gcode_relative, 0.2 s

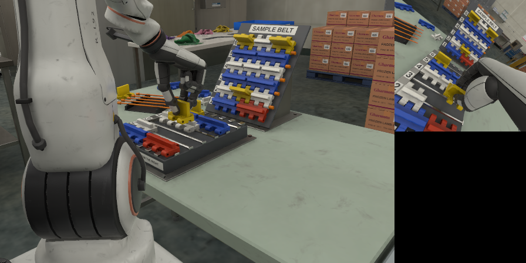R 481 312 127, 4 0 -100, 100 -1 4, 6, tips 22 52 176, 33 79 178, 9 79 177, -14 60 79, -31 59 73. Base. Camera -85 -353 402, 64 68 -37, 72 -69 -3

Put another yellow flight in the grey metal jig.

G91 G1 X-28.0 Y19.0 Z-10.0 A-0.1 B-0.4 C-0.2 S0.0
